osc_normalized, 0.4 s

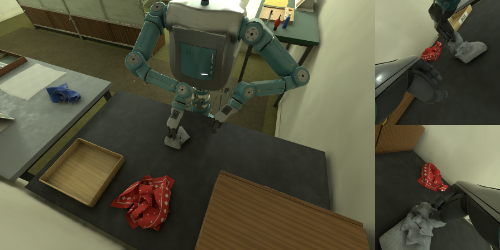R 528 32 90, 19 -2 -98, 98 -9 20, 4, tips 14 35 126, 22 54 126, 3 55 127. L 416 215 101, 16 -7 -98, -90 41 -17, 26, tips 15 -26 124, 21 -67 125, 4 -67 125. Base. Camera 923 267 781, -55 -23 -80, -38 93 0

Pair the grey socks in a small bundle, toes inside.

[-0.255, -0.011, -0.110, -0.036, -0.286, -0.172, 1.00, 0.000, 0.000, 0.000, 0.000, 0.000, 0.000, 0.000, 0.000, 0.000, 0.039, 0.174, 0.012, 0.006, 0.036, 0.107, 0.46, 0.000, 0.000, 0.000, 0.000, 0.000, 0.000, 0.000, 0.000, 0.000, 0.000, 0.000, 0.000]
